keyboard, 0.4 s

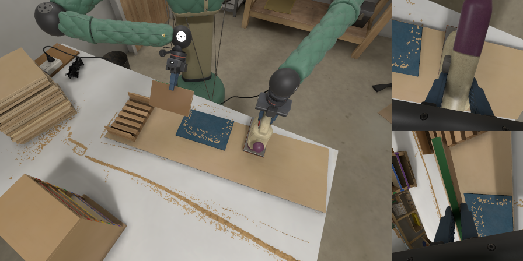R -124 677 607, -23 75 -62, 26 66 70, 11. L 258 681 435, 0 100 0, 94 0 -35, 34. Base. Camera 1669, -3 87 49, 100 3 0

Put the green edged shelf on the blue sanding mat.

R> d95 f55 s14 k16 j6 x11 L> d1 f1 x10
